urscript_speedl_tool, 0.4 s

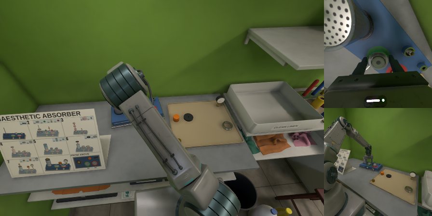R -156 651 591, 0 100 -1, 48 1 88, 64. Base. Camera 723, 0 73 68, 100 0 0

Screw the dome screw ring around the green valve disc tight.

speedl(in_tool([0.001, 0.000, 0.002, -0.03, 0.01, -1.92]), a=5)
rq_move(107)
set_base([0.000, 0.000, 0.000])
